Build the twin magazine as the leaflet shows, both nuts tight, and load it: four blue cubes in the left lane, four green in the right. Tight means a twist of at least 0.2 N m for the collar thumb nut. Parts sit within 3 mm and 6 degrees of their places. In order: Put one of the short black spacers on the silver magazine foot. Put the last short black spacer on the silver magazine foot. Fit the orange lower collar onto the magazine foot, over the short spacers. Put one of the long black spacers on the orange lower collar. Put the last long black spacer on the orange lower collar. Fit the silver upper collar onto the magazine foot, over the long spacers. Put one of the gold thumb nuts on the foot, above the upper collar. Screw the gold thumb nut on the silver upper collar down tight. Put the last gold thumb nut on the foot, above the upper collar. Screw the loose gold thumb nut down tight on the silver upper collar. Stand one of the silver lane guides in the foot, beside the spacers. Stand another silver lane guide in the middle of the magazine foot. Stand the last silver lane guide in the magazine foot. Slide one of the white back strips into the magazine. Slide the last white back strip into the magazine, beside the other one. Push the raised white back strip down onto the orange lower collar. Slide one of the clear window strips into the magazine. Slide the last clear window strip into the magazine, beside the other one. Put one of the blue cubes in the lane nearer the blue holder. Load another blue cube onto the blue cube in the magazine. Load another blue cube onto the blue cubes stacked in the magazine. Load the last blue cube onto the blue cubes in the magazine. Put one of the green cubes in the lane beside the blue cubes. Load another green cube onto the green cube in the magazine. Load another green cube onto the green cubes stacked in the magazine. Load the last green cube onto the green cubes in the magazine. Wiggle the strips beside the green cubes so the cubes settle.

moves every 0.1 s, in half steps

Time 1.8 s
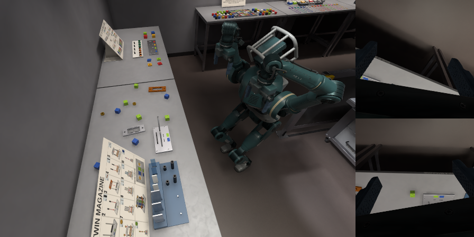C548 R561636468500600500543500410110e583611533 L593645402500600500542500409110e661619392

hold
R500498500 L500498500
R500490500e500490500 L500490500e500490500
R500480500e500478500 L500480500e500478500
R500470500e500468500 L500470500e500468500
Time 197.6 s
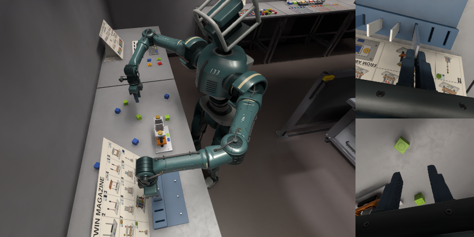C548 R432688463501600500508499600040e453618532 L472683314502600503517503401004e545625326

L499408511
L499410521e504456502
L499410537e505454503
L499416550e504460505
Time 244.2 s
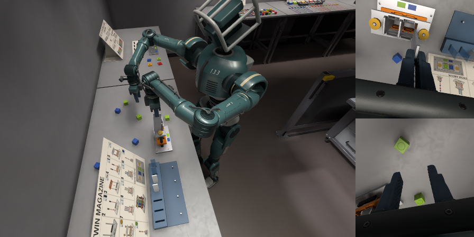C548 R432688463501600500508499600040e453618532 L471661400502600500516500401004e521613345

L498506504
L500504503
L501504502
L502504499
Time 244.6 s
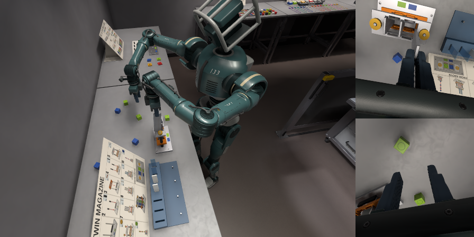C548 R432688463501600500508499600040e453618532 L471661400501600500516499401004e521613345

L504504499
hold
L504506499
L503504497
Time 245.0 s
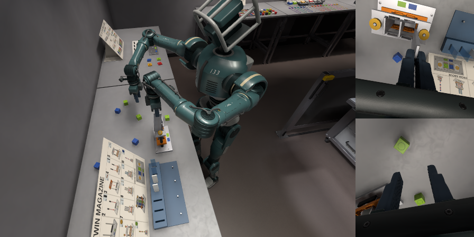C548 R432688463501600500508499600040e453618532 L472661400501600500516500401004e521613344

L503504497
hold
L503506500
hold
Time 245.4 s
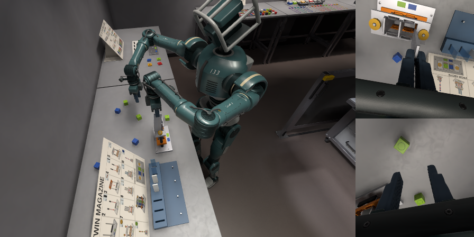C548 R432688463501600500508499600040e453618532 L472661400500600500516500401004e522613344

L501508502
hold
L500506497
L501506494
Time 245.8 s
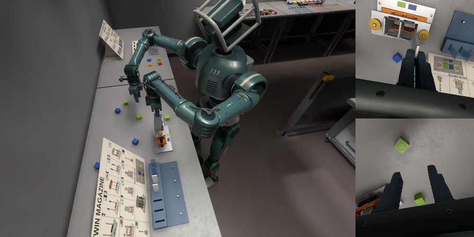C548 R432688463501600500508499600040e453618532 L472661400501600500516500401004e521613344

L499506496
L498506494
hold
L497504497
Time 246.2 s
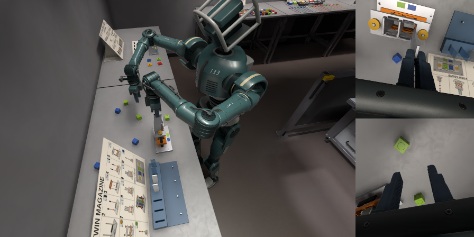C548 R432688463501600500508499600040e453618532 L472661399502600501516500401004e522613344

L495506497
L493506498
L494504499
L496506501
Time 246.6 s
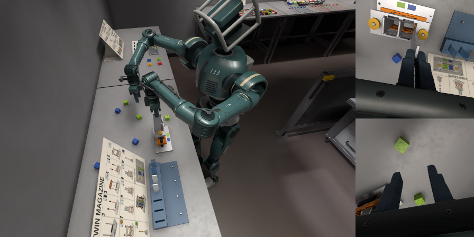C548 R432688463501600500508499600040e453618532 L471661399502600500516500401004e521613344

L493506501
hold
L496504501
L497504503
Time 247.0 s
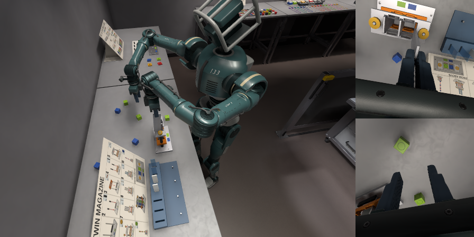C548 R432688463501600500508499600040e453618532 L471661400502600500516500401004e521613345

L498506504
L500504503
L500504503
L500504503
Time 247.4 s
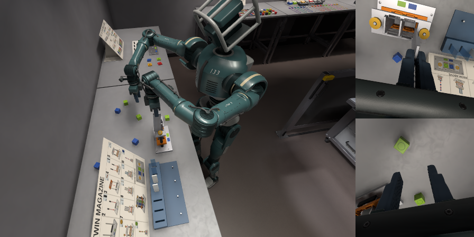C548 R432688463501600500508499600040e453618532 L471661400502600500516499401004e520613345

L503504503
L503506503
L503504503
L504504502
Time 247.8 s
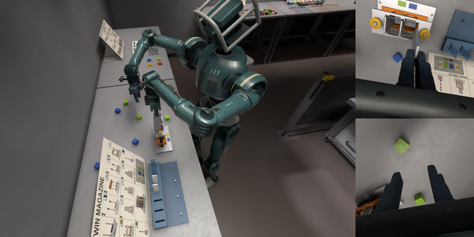C548 R432688463501600500508499600040e453618532 L471661401501600499517499401004e521613345

L507504502502500499500
hold
L503506500
L503506500
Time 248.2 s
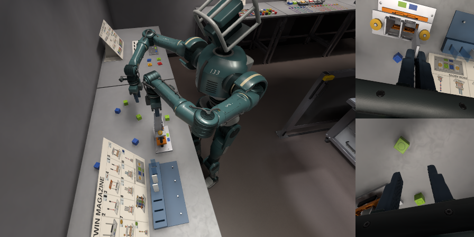C548 R432688463501600500508499600040e453618532 L472661401500600500517500401004e521613345

hold
hold
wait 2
L502506499
hold
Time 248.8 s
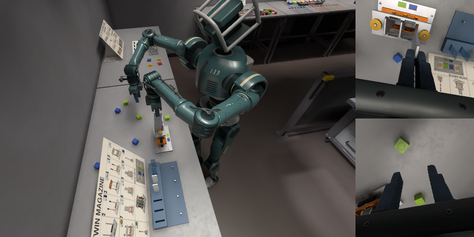C548 R432688463501600500508499600040e453618532 L472661401500600500517500401004e521613344

L503504497
L502506496
L502506496
L503504497
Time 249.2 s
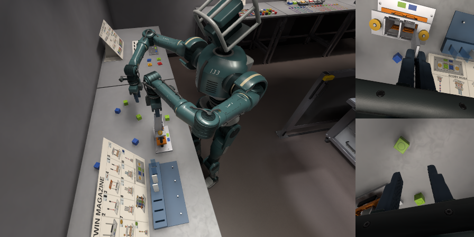C548 R432688463501600500508499600040e453618532 L472661400500600500517500401004e522613344

L502506496
L501504494
hold
L501506494
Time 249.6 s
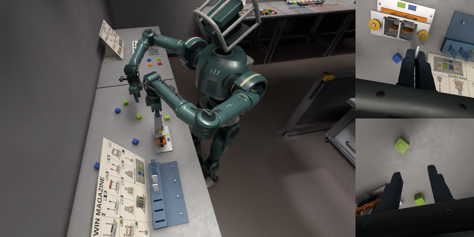C548 R432688463501600500508499600040e453618532 L472661400501600500516500401004e522613344

L499506496
L499506496
L496506495
L496506495
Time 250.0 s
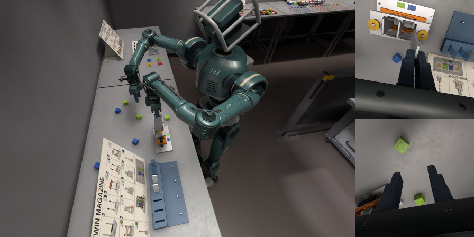C548 R432688463501600500508499600040e453618532 L472661399502600501516501401004e522614344

L496506495
L495506497
L492506496
hold
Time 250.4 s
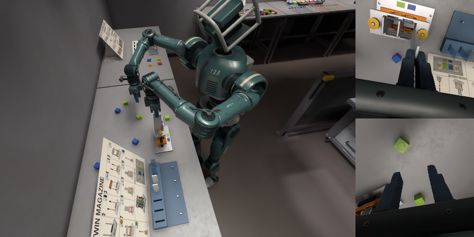C548 R432688463501600500508499600040e453618532 L471661399502600501516500401004e521614344

L496506498
L496504501
L494504499
L494506499
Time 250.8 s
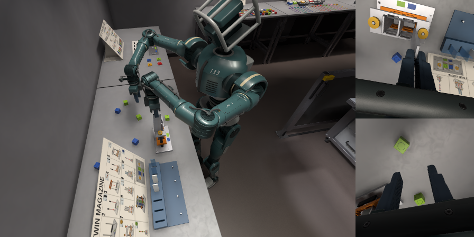C548 R432688463501600500508499600040e453618532 L471661399502600500517500401004e521613344

L496506501
L497506503
L497504503
L497504503
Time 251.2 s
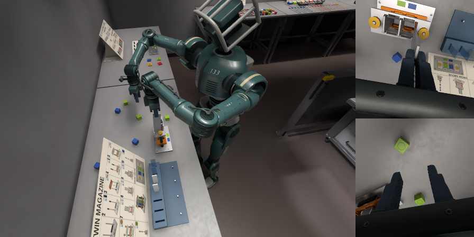C548 R432688463501600500508499600040e453618532 L470661400502600500517500401004e521613345

L497506503
L497506503
L498504504
hold
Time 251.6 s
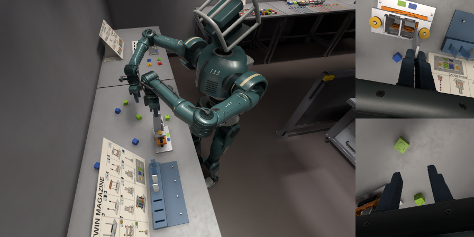C548 R432688463501600500508499600040e453618532 L470661400502600500517499401004e520613345

L500506503
L500506503
L501504504
L503504503
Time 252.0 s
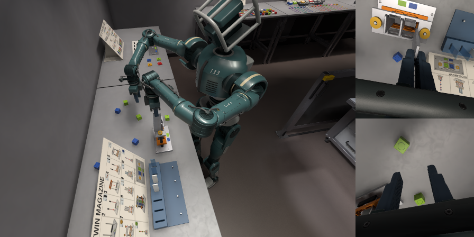C548 R432688463501600500508499600040e453618532 L471661401501600499517499401004e520613346

L503504503
L503506503
L504504505
L505504503
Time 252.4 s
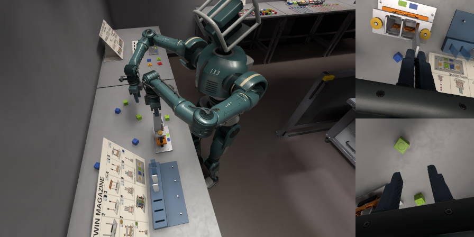C548 R432688463501600500508499600040e453618532 L471661401501600499517499401004e520613345

L504506502
L504506499
L503504500
hold
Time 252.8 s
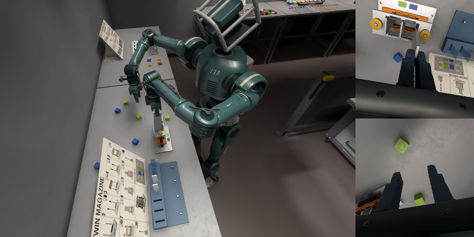C548 R432688463501600500508499600040e453618532 L471661401500600500517499401004e521613345

L500506503
hold
hold
L502504499
hold
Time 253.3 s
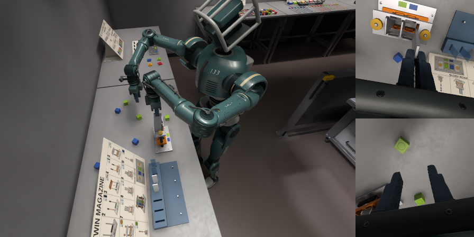C548 R432688463501600500508499600040e453618532 L471661401501600499517499401004e521613345

L504506499
L506506501
L504504499
L502504499
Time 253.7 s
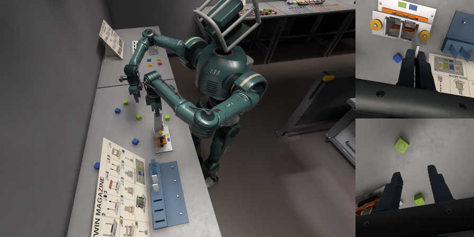C548 R432688463501600500508499600040e453618532 L472661401500600500517500401004e521613344

L500506500
hold
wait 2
L502506499
L503506497
